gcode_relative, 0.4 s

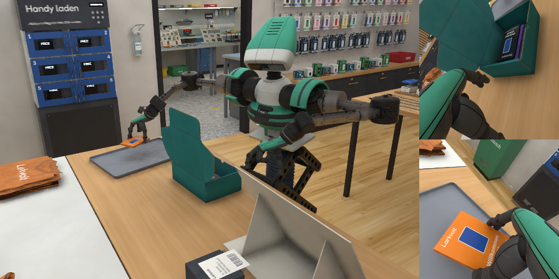R 542 -449 97, 16 1 -99, 31 -95 4, 80, tips 14 1 124, 23 97 127, 6 96 125, -10 43 56, -22 41 51. L 430 278 151, 18 -3 -98, -52 84 -12, 96, tips 15 12 123, 23 -106 124, 6 -106 125, -10 -40 66, -21 -39 60. Base. Camera 1337 1036 706, -61 -71 -35, -76 65 -2

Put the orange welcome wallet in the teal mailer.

T1 G91 G1 X-49.1 Y92.1 Z28.2 A0.1 B-0.2 C21.6 S65.5
T1 M100 (thumb) 1.4 0.1 0.7
T1 M100 (little) -0.4 1.0 0.1
